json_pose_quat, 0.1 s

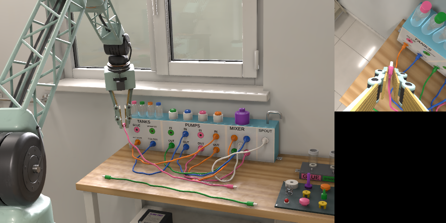R 998 263 176, 14 8 -99, 49 -87 0, 13. Camera -576 -621 761, 88 38 -29, 38 -92 -6
{"arm": {"position": [0.998, 0.263, 0.176], "rotation": [0.022, -0.964, -0.254, -0.079], "gripper": 0.013}}

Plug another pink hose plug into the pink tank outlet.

{"arm": {"position": [1.016, 0.266, 0.168], "rotation": [0.014, -0.980, -0.178, -0.084], "gripper": 0.000}}
